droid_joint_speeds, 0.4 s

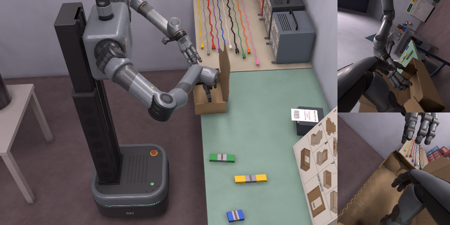R joints 53 54 -73 113 77 -43 -27, 488 -22 862, 10 0 -99, 0 100 0, 75, tips 16 1 124, 28 92 125, 6 92 124, -17 92 121. L joints -10 76 -28 125 -44 18 66, 415 126 948, 49 -34 -80, -10 89 -44, 96, tips 17 14 122, 29 -107 123, 6 -108 124, -18 -108 120. Torso joints 686. Base. Camera 410 -1507 2181, -6 72 -69, 100 2 -7

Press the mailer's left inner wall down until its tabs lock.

[-0.12, -0.17, -0.10, -0.25, -0.07, 0.13, -0.14, 0.22, 0.000, 0.000, 0.000, 0.000, 0.000, 0.000, 0.000, 0.000, 0.000, 0.000, 0.000, 0.000, 0.10, -0.59, 0.16, -0.77, 0.42, 0.90, -0.56, 0.00, 0.000, -0.010, 0.003, 0.000, 0.005, 0.003, 0.000, 0.005, 0.000, 0.000, 0.007, 0.002, 0.000, 0.000, 0.000, 0.000]
